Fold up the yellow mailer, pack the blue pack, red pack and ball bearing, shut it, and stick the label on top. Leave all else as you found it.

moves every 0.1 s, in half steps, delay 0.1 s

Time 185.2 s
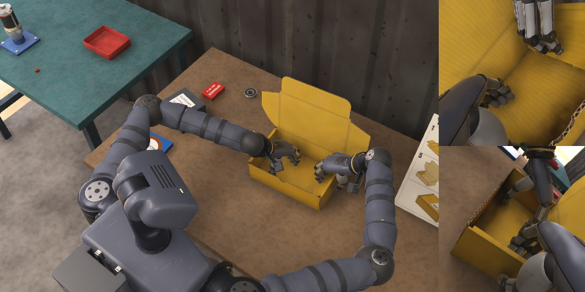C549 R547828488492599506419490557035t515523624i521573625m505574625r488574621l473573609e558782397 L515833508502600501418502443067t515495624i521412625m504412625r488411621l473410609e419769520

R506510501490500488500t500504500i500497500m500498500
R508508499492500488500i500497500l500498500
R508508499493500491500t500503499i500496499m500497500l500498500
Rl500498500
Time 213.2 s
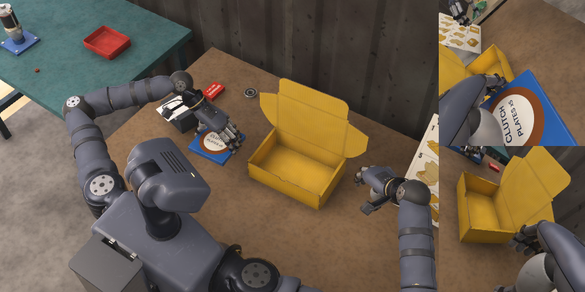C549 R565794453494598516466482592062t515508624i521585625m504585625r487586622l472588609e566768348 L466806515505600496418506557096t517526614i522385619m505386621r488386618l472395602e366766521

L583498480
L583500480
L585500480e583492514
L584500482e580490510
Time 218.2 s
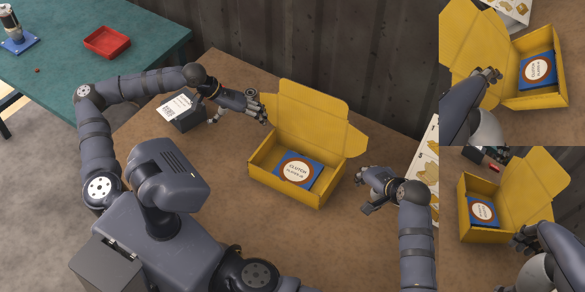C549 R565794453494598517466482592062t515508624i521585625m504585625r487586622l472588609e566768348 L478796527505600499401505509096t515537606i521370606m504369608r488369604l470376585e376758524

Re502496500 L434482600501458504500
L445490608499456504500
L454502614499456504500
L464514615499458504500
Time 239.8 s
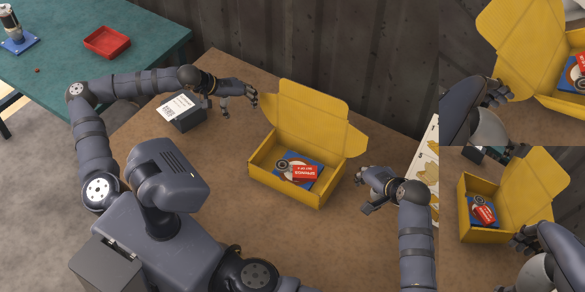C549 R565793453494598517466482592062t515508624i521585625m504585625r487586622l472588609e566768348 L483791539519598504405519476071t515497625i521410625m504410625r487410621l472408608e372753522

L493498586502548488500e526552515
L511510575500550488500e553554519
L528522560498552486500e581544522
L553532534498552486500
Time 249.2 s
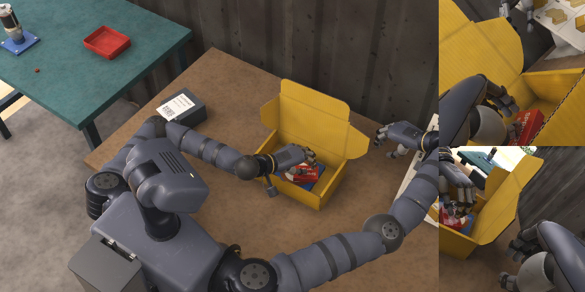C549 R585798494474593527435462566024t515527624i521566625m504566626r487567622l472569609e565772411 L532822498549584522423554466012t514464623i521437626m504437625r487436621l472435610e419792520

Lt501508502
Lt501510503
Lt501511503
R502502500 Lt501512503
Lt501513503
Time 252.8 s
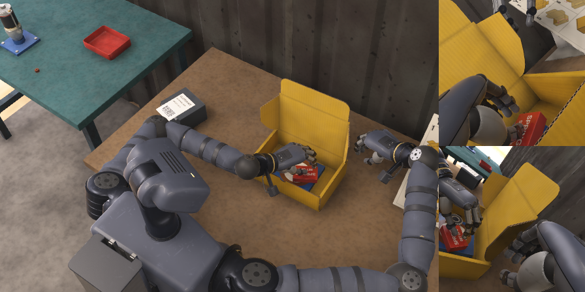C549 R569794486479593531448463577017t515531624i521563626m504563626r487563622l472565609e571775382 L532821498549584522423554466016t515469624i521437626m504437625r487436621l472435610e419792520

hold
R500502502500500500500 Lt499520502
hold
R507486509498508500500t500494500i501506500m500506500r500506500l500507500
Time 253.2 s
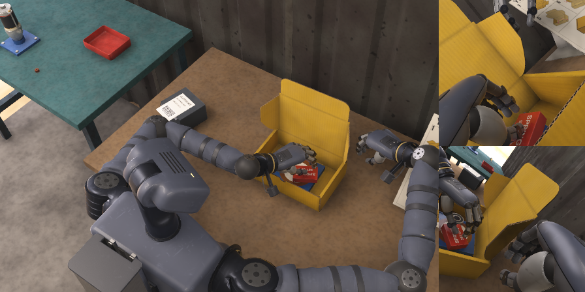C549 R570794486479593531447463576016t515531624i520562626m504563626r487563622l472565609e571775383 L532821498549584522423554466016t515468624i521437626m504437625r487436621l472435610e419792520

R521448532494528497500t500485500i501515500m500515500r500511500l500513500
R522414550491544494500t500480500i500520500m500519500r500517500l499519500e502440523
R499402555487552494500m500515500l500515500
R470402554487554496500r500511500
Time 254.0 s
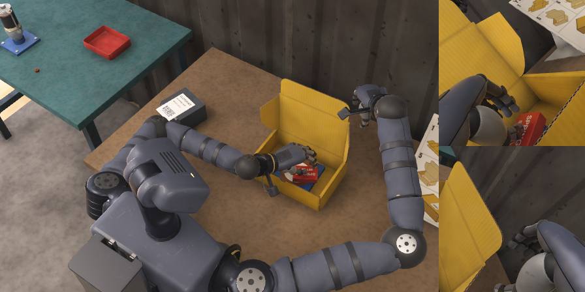C549 R564764503499597523498477597058t515510624i521583626m504583626r487584622l472586609e568752395 L532821498549584522423554466016t515469624i521437626m504437625r487436621l472435610e419792520

R408456551487552502500
R423484546489544502500
R459522525496524501500
R489546502
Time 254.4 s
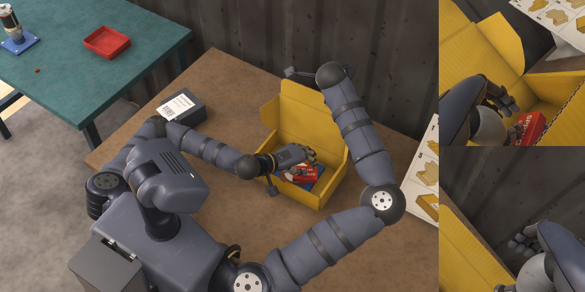C549 R545755513505599513534486593058t515510624i521583626m504583626r487584622l472586609e558736411 L532821498549584522423554466016t515468624i521437626m504437625r487436621l472435610e419792520

R495546483
R484532473
R472516465e511496473
R467506458e509492469
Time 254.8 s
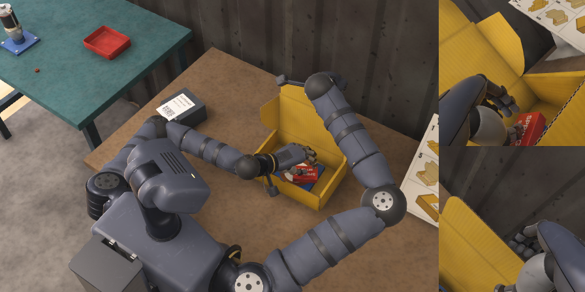C549 R541763511505599513537486592058t515510624i521583626m504583626r487584622l472586609e560738409 L532821498549584522423554466016t515469624i521437626m504437625r487436621l472435610e419792520

R468500452e507492471
R468502452500500500500e507494471
R467508454e509496473 Lt500518503
R467514456502500500500i501499499e508500475
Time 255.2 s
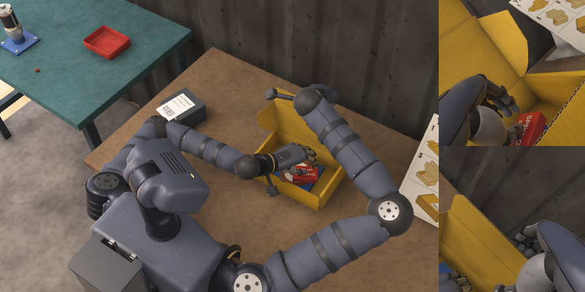C549 R534764501506599514537485592059t515510624i521584626m504583626r487584622l472586609e562737402 L532821498549584522423554466016t515469624i521437626m504437625r487436621l472435610e419792520

R469518456504500499500i501498499e509502473
R471524458504500499500
R474534463507500497500i500497500
R479544470511498496500i500496500 Lt499518502
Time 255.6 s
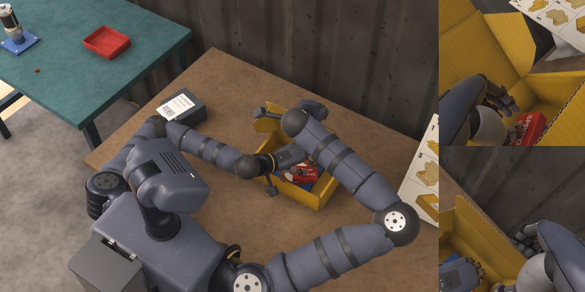C549 R527768491507598517537482591059t515510624i521585625m504583626r487584622l472586609e564737397 L532821498549584522423554466016t515468624i521437626m504437625r487436621l472435610e419792520

R485554481513498496500
R497562495511500496500i500494500
R508566510511500496500
R516564523509500495500i500496501e510532504
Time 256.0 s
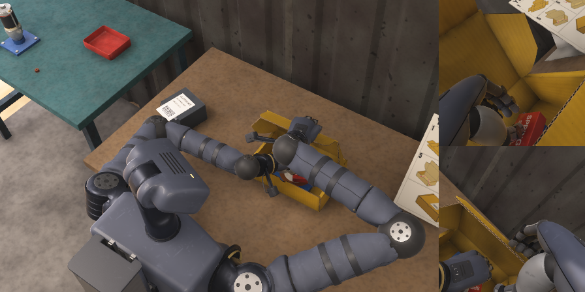C549 R523776487511595528536470588059t515510624i521584625m504585626r487584622l472586609e566743393 L532821498549584522423554466016t515468624i521437626m504437625r487436621l472435610e419792520

R525560533509500495500m499498500
R527536533i500501501
R519488521491502505500i500503500
R512450512484500507500m500501501
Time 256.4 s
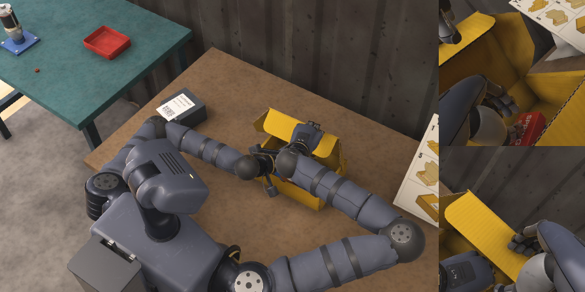C549 R527784492515592536534461585056t515510624i521580626m504582625r488585621l472586609e568748394 L532821498549584522423554466015t515468624i521437626m504437625r487436621l472435610e419792520

R510428514485500505500m500501501 Lt500518502
R511422516487500506500e482454509
R509420516491500505500e483456507
R507432509495500503500e487468506
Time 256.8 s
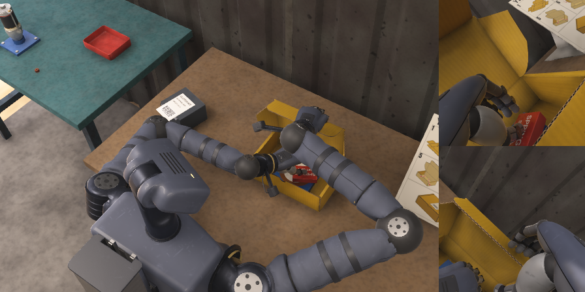C549 R529771494511596526536472589058t515510624i521583626m504583626r487584622l472586609e565740396 L532821498549584522423554466016t515468624i521437626m504437625r487436621l472435610e419792520

R503464505
hold
hold
hold
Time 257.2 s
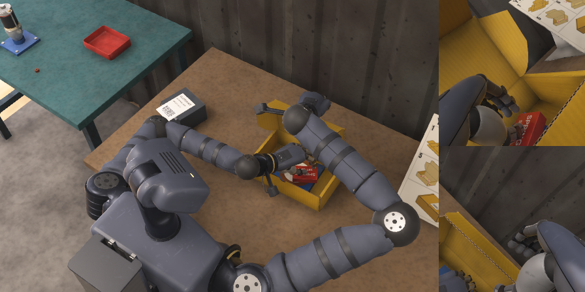C549 R529761495509597524536474589058t515510624i521583626m504583626r487584622l472586609e563736397 L532821498549584522423554466016t515468624i521437626m504437625r487436621l472435610e419792520

hold
R504502503
hold
R504502503
Lt500517503
R502502502
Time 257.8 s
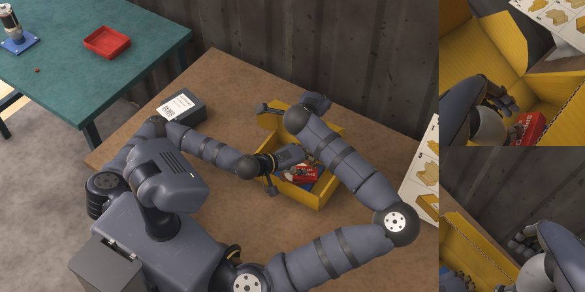C549 R530762495509597524536474589058t515510624i521583625m504583626r487584622l472586609e563736397 L532821498549584522423554466016t515468624i521437626m504437625r487436621l472435610e419792520

hold
R517504495500496500500t500502500i500499500m500499500r500498500l500498500 L498506502t500526501i500492500m500493500r500493500l500492500
R561510476500486498500t501507500i500496500m500498499 L495482503t500537499i500484500m500484500r501488500l499484500
R598518464502478498500t500502500i500499500m500499500 L481460505499500504500t500543497i500482500m500484500r500482500l500486500
R611530470504476501500i500499500m500499500e525556415 L450458506497500508500t499534495m500487500r500487500l501489499e458458521
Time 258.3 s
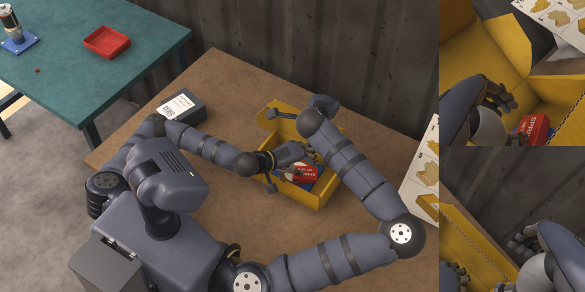C549 R538763492509596525530474592053t515514624i521581626m504582625r487582622l472584609e566740391 L531818499548585522423553465048t516490626i521427626m504427626r488428621l472424610e419791521

R606544488504476501500 L425462511497500508500t499506498r500492500l501494499e437454524
R595560500504476499500 L414468518497500508500t501485502
R586574505502476498500 L412470515496500510500t501479503l500498500
R573588500504476499500 L413462507496502510500t500484501
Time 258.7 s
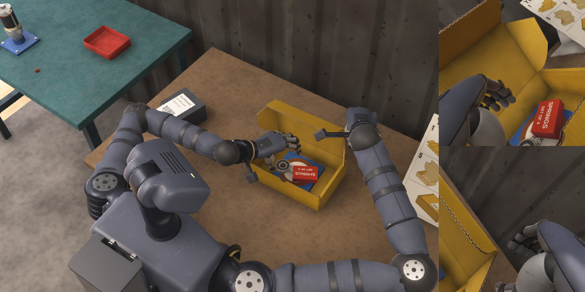C549 R561774490503596529512471595054t515513624i521581626m504582626r487582622l472584609e570752376 L515810502543588520420548464068t516501624i521418626m504418626r488417621l473416609e407782525

R554582495504478499500 L416446504496502510500
R525546496 L420428504497504508500t499496500e419434500
L428418516497506508500
L438418540497506508500
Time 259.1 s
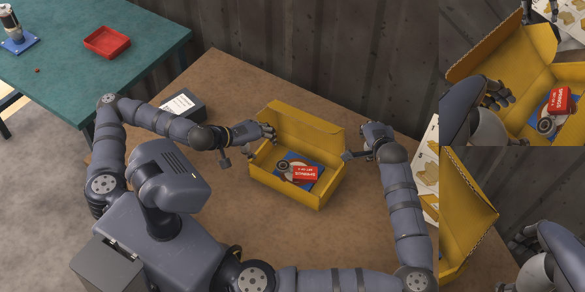C549 R570788489500595531500469595054t515513624i521581626m504582626r487582622l472584609e571761373 L497797503539591517416542465056t515489624i521418626m504418626r488417621l473415609e389772527

R498498500500500500500 L453426563497504508500
L469440584497504508500
L489458600497506508500
L510480607497506506500
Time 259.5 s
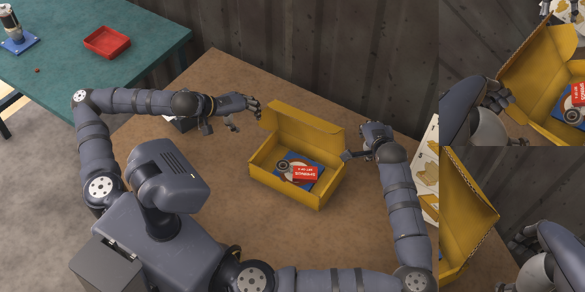C549 R570787489500595531500469595054t515513624i521581625m504582626r487582622l472584609e571761373 L488783518534593513413536467055t515488625i521418626m504418626r488417621l473415609e373762523

L529506604497506506500e523498508
L547532591499506506500e546504514
L549538569499504506500e554508514
Re500500502 L529526533
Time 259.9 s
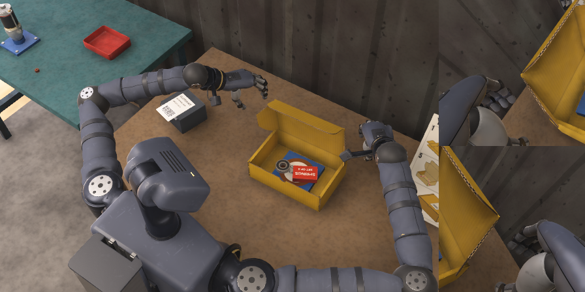C549 R570787489500595531500469595054t515513624i521581625m504582626r487582622l472584609e571760373 L495786540530595509410531471055t515488625i521418626m504418626r488417621l473415609e378761525

hold
hold
hold
hold
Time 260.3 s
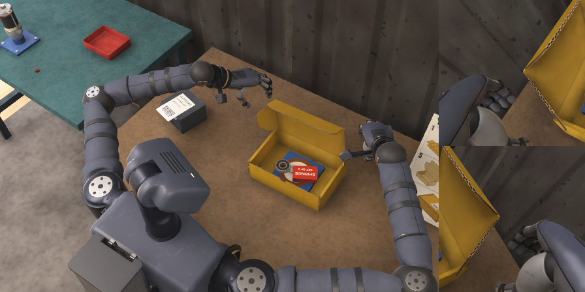C549 R570787489500595531500469595054t515513624i521581626m504582626r487582622l472584609e571760373 L497787542529595509409531471055t515488625i521418626m504418626r488417621l473415609e382762525

hold
R498500498 L502500500
hold
L500500498
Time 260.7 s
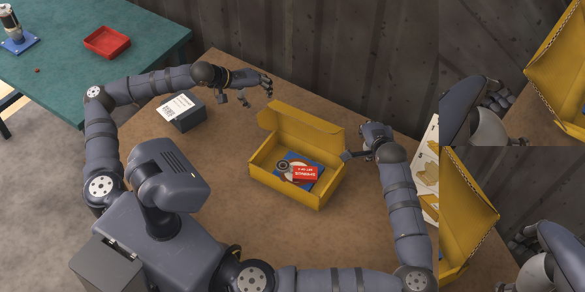C549 R570788489500595531500469595054t515513624i521581626m504582626r487582622l472584609e571760373 L497787542529595510409531471055t515488625i521418626m504418626r488417621l473415609e382762525

hold
hold
R479498515 L519500487
R461498528 L537498472
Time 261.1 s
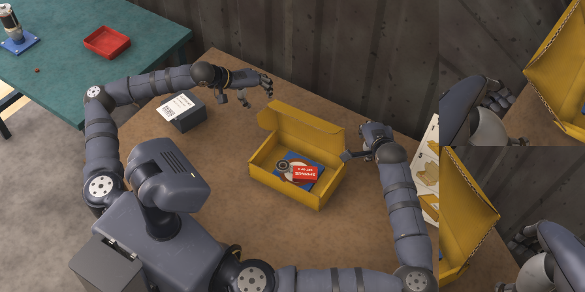C549 R569788489500595531501469595054t515513624i521581626m504582626r487582622l472584609e571760372 L498787542529595510409531471055t515488625i521418626m504418626r488417621l473415609e382762525

R458500529500498500500 L540500470
R465500524 L535500474
R466500520 L531500475
R466500520e498488524 L531500475
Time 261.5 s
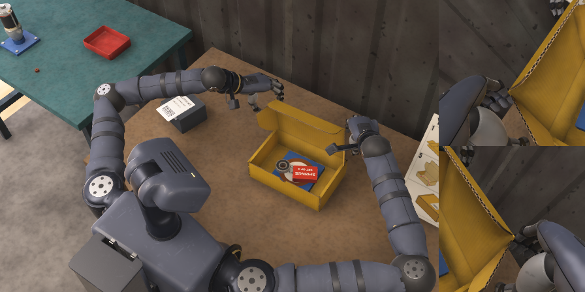C549 R561787496500595531500469595054t515513624i521581626m504582626r487582622l472584609e571759379 L506787535529595509409530471055t515488625i521418626m504418626r488417621l473415609e390761527

R466500522 L533500475
R466500520 L529500475
R471504501 L510504475
R478508484 L492508474
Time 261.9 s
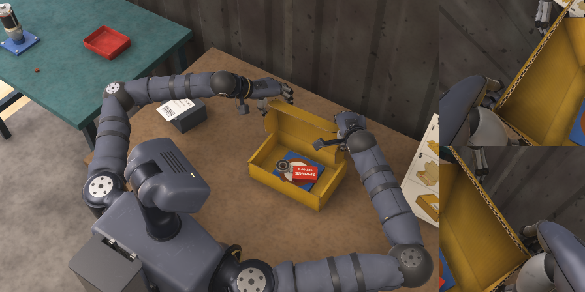C549 R553788500500595531500469595055t514511624i521581625m504582626r487582622l472584609e571757384 L512788530529595510409530471056t514490625i521418626m504418626r488417621l473415609e397761527

R484508477t502502500 L486508475t502499500
R485510479 L486508477
R484516477t503502500 L484514477t503498500
R480520474t503501500 L480522474
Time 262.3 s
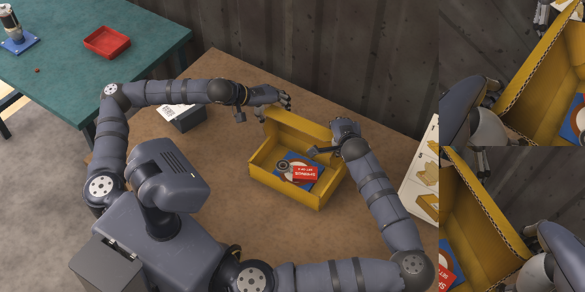C549 R550790495500595531500469595054t513512624i521581625m504582626r487582622l472584609e571758381 L509790525529595510409531471056t513489624i521418626m504418626r488417621l473415609e394762527

R478524472t503501500 L478526472t503499500
R478530472t503501500 L480528472t503499500
R482532475 L482532475i501500500
R484534477i500498500 L485534479e486510500
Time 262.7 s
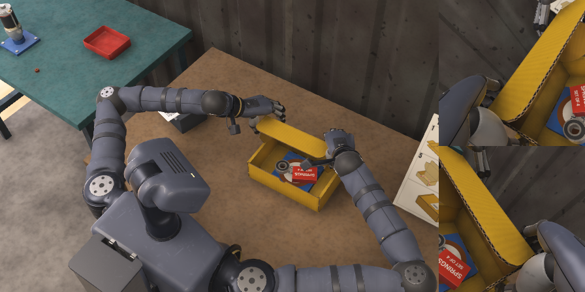C549 R545796489500595531500469595055t515513624i521583625m504582626r487582622l472584609e571761376 L505795519529595510410531471056t515488624i520417626m504418626r488417621l473415609e391765527

R485534481 L487534481i501501500
R489530484i500497500 L489530482
R493518491 L494518489i500503500
R498508498i500496500
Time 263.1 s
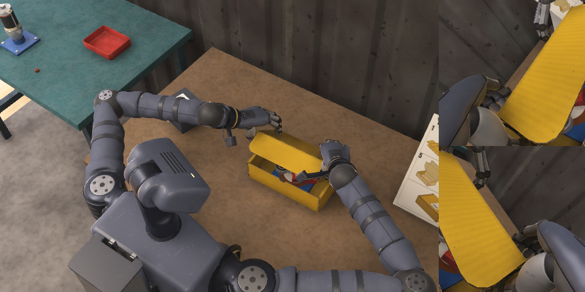C549 R543802485500595531500469595055t516512624i521583625m504582626r487582622l472584609e571764372 L502802515530595510410531471057t515489624i521416626m504418626r488417621l473415609e388768527

hold
L500502500
R504498501t501497501i500501500m500504500r500504500l501503500
R517488497t501496501e499490492 L495502503i500503500
